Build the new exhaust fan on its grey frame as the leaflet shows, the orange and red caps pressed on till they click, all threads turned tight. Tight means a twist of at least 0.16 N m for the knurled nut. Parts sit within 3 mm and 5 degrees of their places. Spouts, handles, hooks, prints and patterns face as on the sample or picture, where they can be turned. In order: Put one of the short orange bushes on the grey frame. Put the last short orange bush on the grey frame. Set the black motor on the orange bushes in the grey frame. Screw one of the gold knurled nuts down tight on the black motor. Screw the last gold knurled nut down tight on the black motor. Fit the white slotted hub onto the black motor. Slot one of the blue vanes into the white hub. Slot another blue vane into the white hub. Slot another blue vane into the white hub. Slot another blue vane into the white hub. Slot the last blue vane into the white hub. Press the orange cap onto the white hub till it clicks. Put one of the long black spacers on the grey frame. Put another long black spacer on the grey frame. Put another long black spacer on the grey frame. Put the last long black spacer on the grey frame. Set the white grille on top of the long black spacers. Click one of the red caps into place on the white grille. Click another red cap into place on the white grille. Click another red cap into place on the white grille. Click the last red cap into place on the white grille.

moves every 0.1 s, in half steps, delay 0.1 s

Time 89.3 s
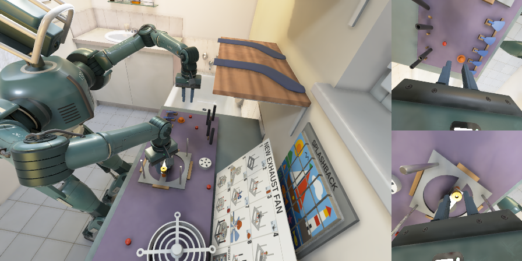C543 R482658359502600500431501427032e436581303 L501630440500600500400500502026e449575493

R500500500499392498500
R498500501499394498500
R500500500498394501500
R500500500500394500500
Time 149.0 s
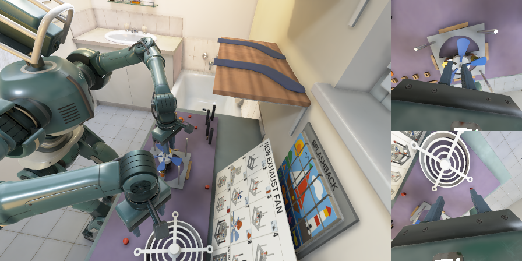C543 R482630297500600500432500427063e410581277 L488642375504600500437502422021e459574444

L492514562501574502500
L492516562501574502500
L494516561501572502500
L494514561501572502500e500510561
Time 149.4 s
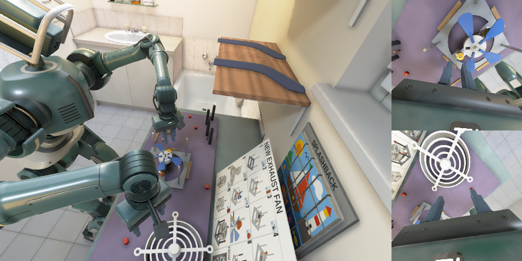C543 R482630297500600500432500427063e410582277 L486645387503600499408502462021e460575456

L492514562501572502500e497510561
L492514562501572502500e495514562
L494514561501572502500e493516559
L494516561501574502500
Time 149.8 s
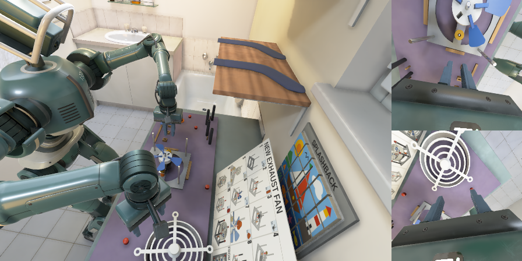C543 R482630297500600500432500427063e410581277 L485648401502600498401502516021e460578470

L492516562503574500500
L492514562503574500500
L492514562501574502500
L494514561500572500500e479514554
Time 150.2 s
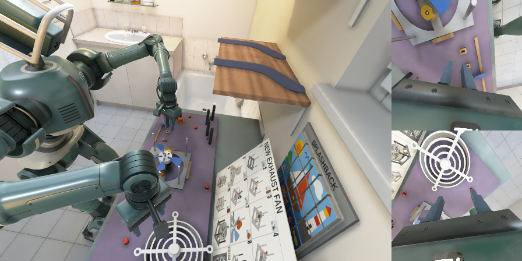C543 R482630297500600500432500427063e410581277 L483652414501600498425502566021e457583483

L495514562500574500500e477514551
L494514563502574499500e474514551
L492516562503572500500
L494516558503568500500
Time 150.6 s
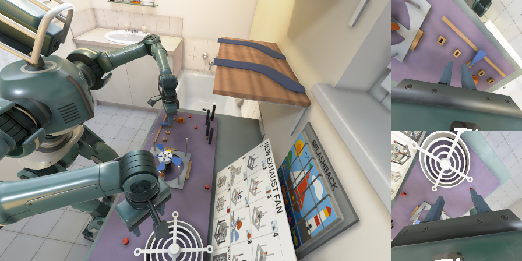C543 R482630297500600500432500427063e410581277 L481655428500600498472502596021e451586495

L496522541500550500500
L497526522500528500500
L499518508500514500500
hold
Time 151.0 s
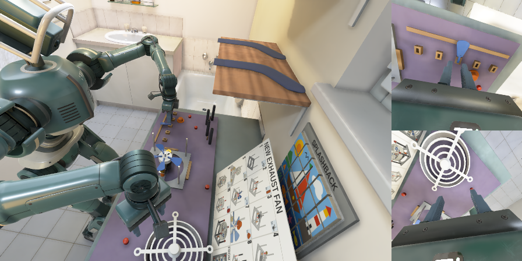C543 R482630297500600500432500427063e410581277 L480660437500600498510502600021e447590503

hold
hold
L498512501503498500500
L498524504
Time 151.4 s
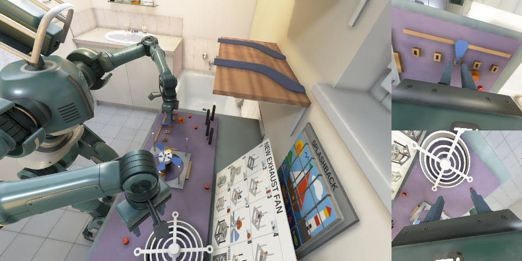C543 R482630297500600500432500427063e410581277 L480661438500600499512501599021e447590503

L500528503
L500526500
L500514500
L500504500
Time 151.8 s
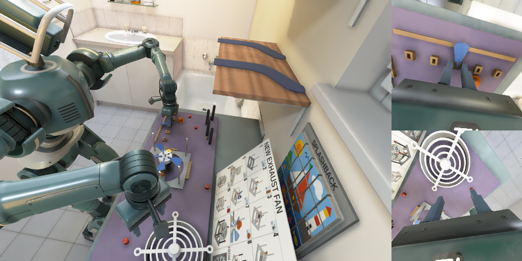C543 R482630297500600500432500427063e410581277 L479667438500600500511500599021e448593502

hold
L500500500500502500479
hold
hold
hold
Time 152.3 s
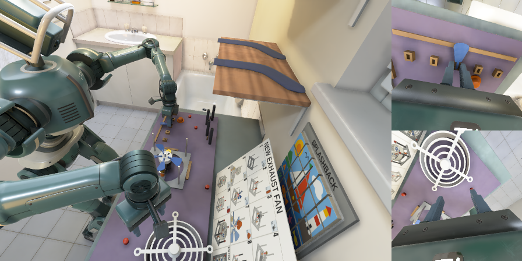C543 R482630297500600500432500427063e410581277 L479667438500600500512500599011e448593502

hold
hold
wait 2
L500484500
L500468497500496500500
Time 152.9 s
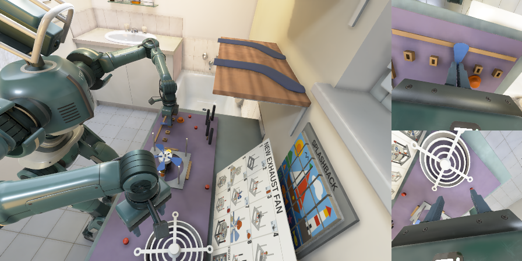C543 R482630297500600500432500427063e410581277 L479667438500600500512500599004e448593502

L501464492500482500500e501478492
L502470483500468500500
L503478472500450500500
L503486465500436500500
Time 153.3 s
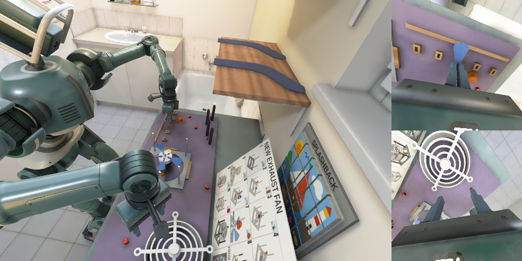C543 R482630297500600500432500427063e410581277 L480660436500600500498500600004e448589501

L503490462498428501500
L505492461497428500500e517486469
L505492461499428498500e515482468
L505490461499428498500e516484465
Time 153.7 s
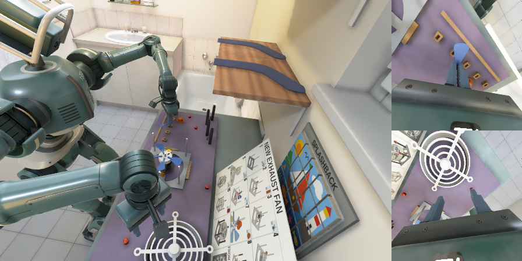C543 R482630297500600500432500427063e410581277 L481657427500600499443501582004e453586492

L505490461499428498500
L503490462499428498500
L503490462499428498500
L505490461499428498500
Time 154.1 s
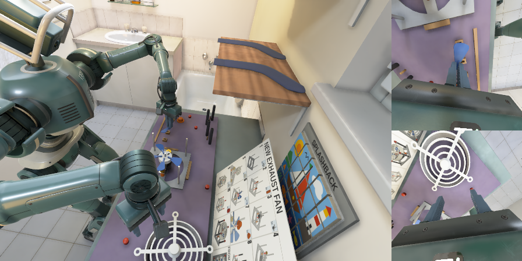C543 R482630297500600500432500427063e410581277 L482655418501600499408501540004e456583485

L505490461499428498500
L503492462500428500500e509482460
L503492462500428500500e508480458
L503490462499428498500e506482459
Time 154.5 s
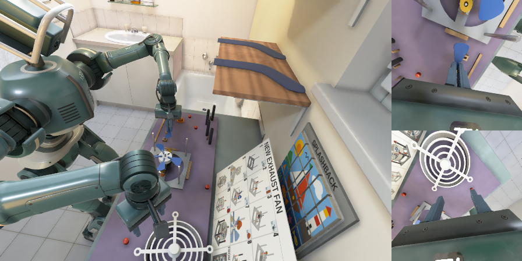C543 R482630297500600500432500427063e410581277 L483653411502600499400502493004e458581478

L505490464499428498500e505484461
L506490462499426498500
L505492461500428497500
L503492462502428499500
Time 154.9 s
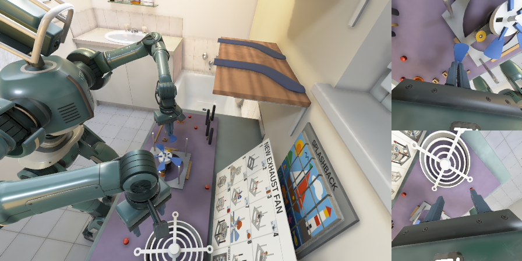C543 R482630297500600500432500427063e410581277 L484651402502600500419502441004e459577469

L503490462500428500500
L503490462499428498500
L505492464499428498500
L505492464500428500500e494484454
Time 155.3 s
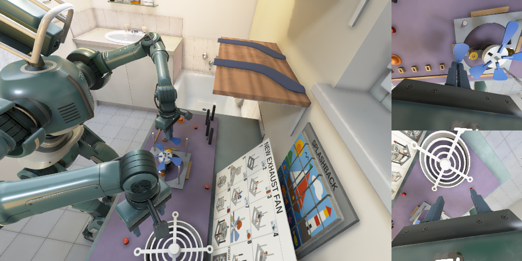C543 R482630297500600500432500427063e410581277 L485648393502600502462502407004e460574459

L503490462502428499500
L503490462500428497500
L503490462499428498500
L503492462500430500500
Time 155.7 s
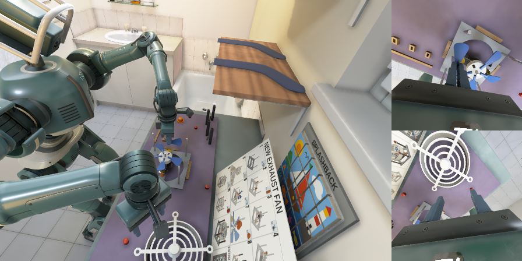C543 R482630297500600500432500427063e410581277 L486646385501600503517503402004e459571449

L503492462502430499500
L503494465502434499500
L503504475500452500500
L502516486500472500500
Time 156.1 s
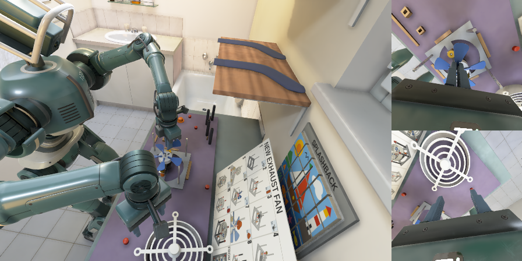C543 R482630297500600500432500427063e410581277 L487644377500600504564503423004e457571439

L501514494
L499506498500498500500
hold
hold
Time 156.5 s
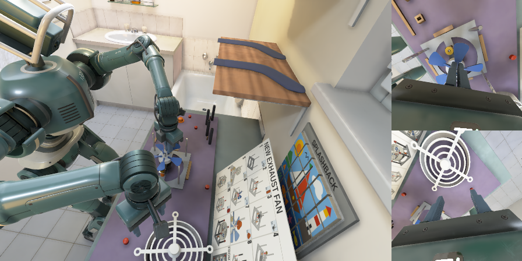C543 R482630297500600500432500427063e410581277 L488647375499600504573503432004e457572437

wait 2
L500502500
hold
L502502499498502501500
L502504499
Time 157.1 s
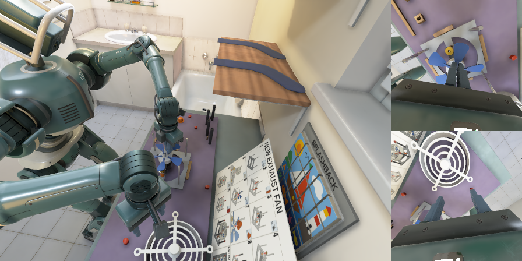C543 R482630297500600500432500427063e410581277 L488647375499600503573503432004e457572437

L500506500
L500508500
L500508500
L500510500
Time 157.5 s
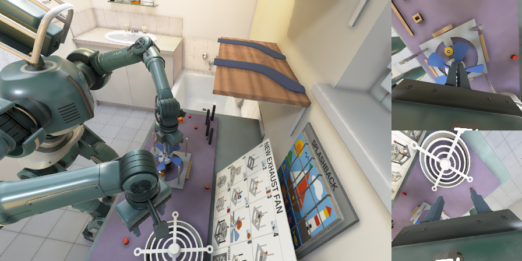C543 R482630297500600500432500427063e410581277 L488648375498600503573503431004e457573437

L500510500
L500510500
L500508500500500500510
L500506500500500500508
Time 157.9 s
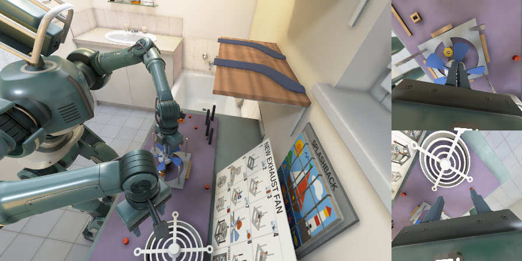C543 R482630297500600500432500427063e410581277 L488651375499600503573503431008e458574437

hold
hold
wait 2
L500480500
L501462507500500500537
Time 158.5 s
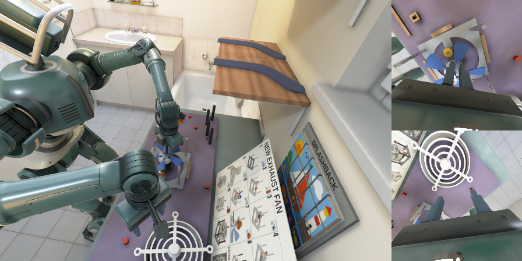C543 R482630297500600500432500427063e410581277 L488651375499600503573503431012e458575437

L503458533
L505466559
L508488582499500498500
L509512597
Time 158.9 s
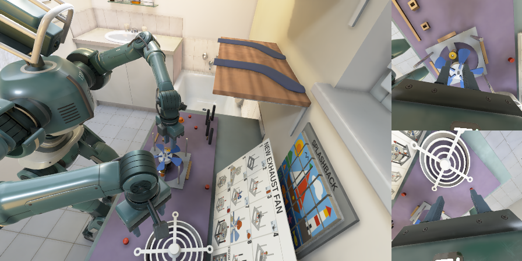C543 R482630297500600500432500427063e410581277 L488643384499600502573502431038e457568449

L507522601
L509522599498498501500e491496583
L509522599
L507522601499500498500
